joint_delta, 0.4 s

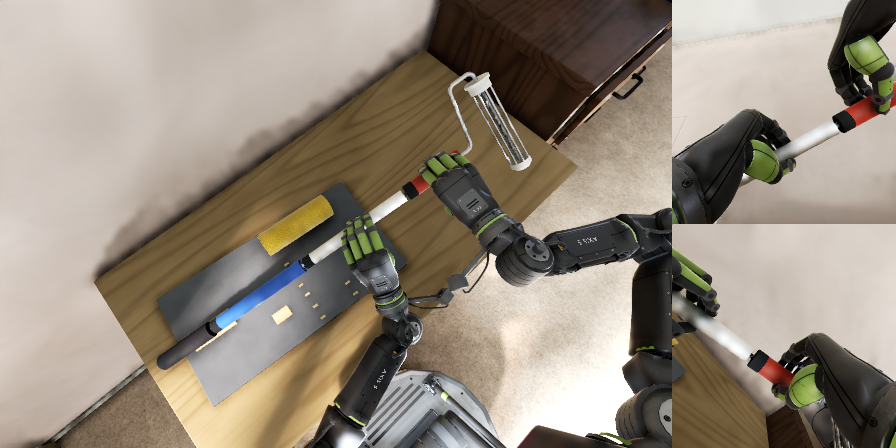R joints 68 67 -62 134 8 -76 54, 526 -295 1071, 68 -36 -63, 72 19 67, 25, tips 14 27 124, 20 67 126, 4 67 124, -13 65 121, -27 62 109. L joints 47 -1 -76 82 -79 -64 124, 553 -159 1015, 90 -44 -4, -18 -28 -94, 18, tips 14 -29 124, 20 -63 125, 4 -62 125, -12 -62 121, -28 -61 109. Torso joints 363. Base. Camera 387 64 1668, 29 -25 -92, -65 -76 0

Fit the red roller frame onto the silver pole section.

R598420513427708358419485t498538483i500474491m501490496r501495499l500500500 L499499499500498500501485t502465484i500518494m501512494r501505498l501501500 T501 B500500500
